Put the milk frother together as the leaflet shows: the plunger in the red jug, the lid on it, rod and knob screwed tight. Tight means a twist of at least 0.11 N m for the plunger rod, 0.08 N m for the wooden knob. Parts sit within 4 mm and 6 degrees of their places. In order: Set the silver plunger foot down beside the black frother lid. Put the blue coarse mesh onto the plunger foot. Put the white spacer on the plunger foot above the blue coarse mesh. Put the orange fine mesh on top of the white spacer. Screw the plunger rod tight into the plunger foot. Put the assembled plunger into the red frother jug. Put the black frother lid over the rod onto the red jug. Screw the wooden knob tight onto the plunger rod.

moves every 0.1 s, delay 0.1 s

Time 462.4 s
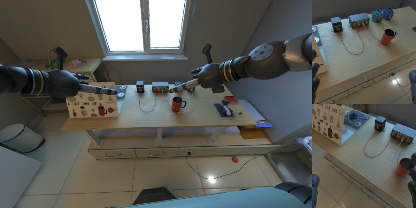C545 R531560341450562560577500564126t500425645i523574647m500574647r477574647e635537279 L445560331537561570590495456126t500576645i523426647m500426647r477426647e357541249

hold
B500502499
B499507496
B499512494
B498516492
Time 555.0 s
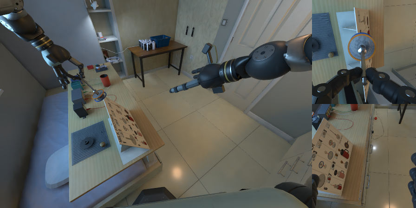C545 R531560341450562560577500564126t500425645i523574647m500574647r477574647e635536278 L407569365530595511588468534001t500510644i523421645m500491646r477416643e390506280

B505487506
B508479508
B511471511
B513465514
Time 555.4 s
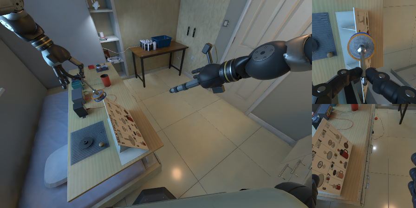C545 R531560341450562560577499564126t500425645i523574647m500574647r477574647e636537279 L407570365531594511588467534001t500510644i523421645m500491645r477416643e391506281

B516459518
B518454520
B520448522
B521445523
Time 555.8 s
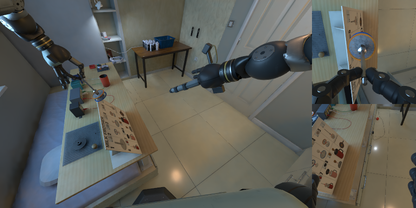C545 R531560341450562560577500564126t500425645i523574647m500574647r477574647e635537279 L407569365531595511588467534001t500510644i523421645m500491645r477416643e390506281

B524441525
B525439526
B526435527
B526434528
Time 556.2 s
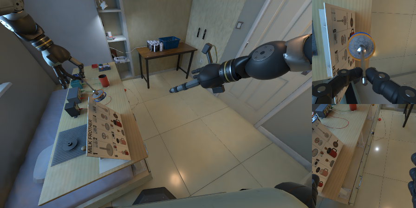C545 R531560341450562560577500564126t500425645i523574647m500574647r477574647e635536279 L407569365530595511588467534001t500511644i523421645m500491645r477416643e390506281

B526435528
B526435528
B526435528
B524438526
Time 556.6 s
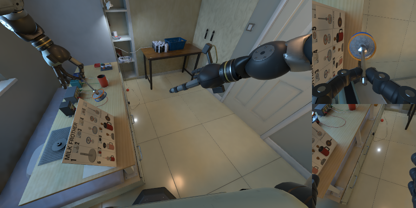C545 R531560341450562560577500564126t500425645i523574647m500574647r477574647e635536278 L407569365530595511588468534001t500511644i523421645m500491645r477416643e390506280

B524439526
B523443524
L499499498 B522446522
B519451520
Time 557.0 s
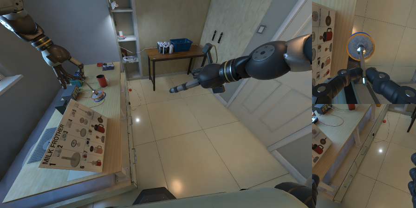C545 R531560341450562560577500564126t500425645i523574647m500574647r477574647e634536278 L407569365530595511588468534001t500511644i523421645m500491645r477416643e389506280

B516457519
B514463516
B512470513
B510475510
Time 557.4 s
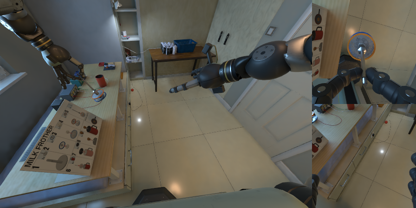C546 R531560341450562560577500564126t500425645i523574647m500574647r477574647e634536278 L406569365530595511588468534001t500511644i523421645m500491645r477416643e388506279

B507482508
B504489505
hold
B502499501
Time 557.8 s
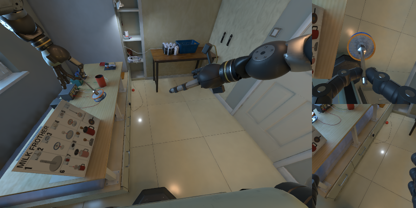C546 R531560341450562560577500564126t500425645i523574647m500574647r477574647e634536278 L407569365530595511588468534001t500511644i523421645m500491645r477416643e389506279

B505499502
B510497503
B514496504
B518495505
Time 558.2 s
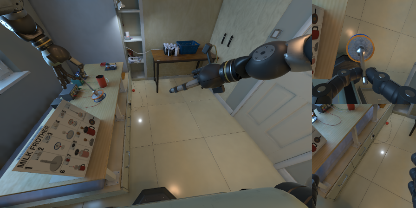C545 R531560341450562560577499564126t500425645i523574647m500574647r477574647e635537279 L407569366531595512588467534001t500511644i523421645m500491645r477416643e391506282

B521493507
B525492508
B528491510
B531491511
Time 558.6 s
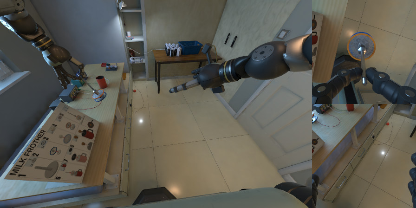C545 R531560341450562560577500564126t500425645i523574647m500574647r477574647e635536278 L407570365530595511588468534001t500511644i523421645m500491645r477416643e390506281

B534490512
B538489512
B541487513
B544487514
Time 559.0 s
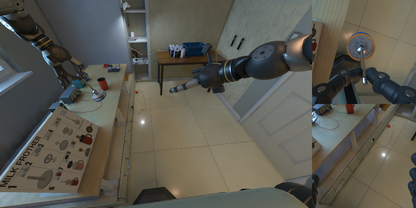C545 R531560341450562560577500564126t500425645i523574647m500574647r477574647e635537279 L407569365530595511588468534001t500511644i523421645m500491645r477416643e390506281

B546486515
Lt500480489i500501500m500529483 B548486516
B550485517
B553484518
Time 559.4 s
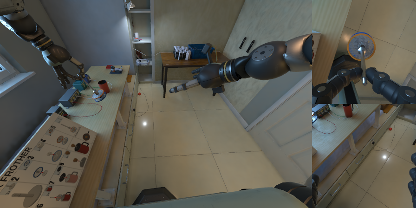C545 R531560341450562560577500564126t500425645i523574647m500574647r477574647e635536278 L407569365530595511588468534001t500511644i523422645m500491645r477416643e390506281

B555483518
B556483519
B557483519
B559483519
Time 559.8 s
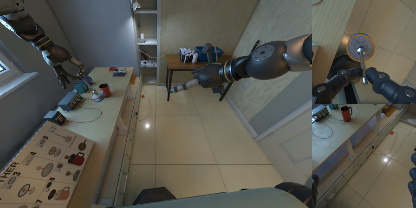C545 R531560341450562560577500564126t500425645i523574647m500574647r477574647e635536278 L407570365530595511588468534001t500511644i523423645m500491645r477416643e390506280

B559483519
B560483520
B561482520
B561482520
